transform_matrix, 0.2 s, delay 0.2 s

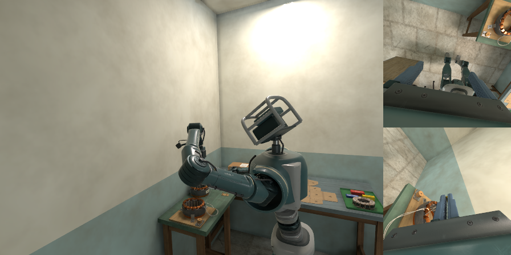R 456 -247 234, 32 93 -17, 30 6 95, 5. L 352 201 466, 0 0 -100, 0 -100 0, 110. Base. Camera -108 1031 791, 50 -86 -11, -87 -49 -5
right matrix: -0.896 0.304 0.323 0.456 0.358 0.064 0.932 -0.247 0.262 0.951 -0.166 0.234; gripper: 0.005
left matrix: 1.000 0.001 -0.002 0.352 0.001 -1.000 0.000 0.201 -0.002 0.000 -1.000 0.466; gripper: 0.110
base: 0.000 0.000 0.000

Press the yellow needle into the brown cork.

right matrix: -0.921 0.093 0.377 0.463 0.373 -0.060 0.926 -0.253 0.109 0.994 0.021 0.341; gripper: 0.000
left matrix: 1.000 0.001 0.000 0.351 0.001 -1.000 0.000 0.201 0.000 0.000 -1.000 0.466
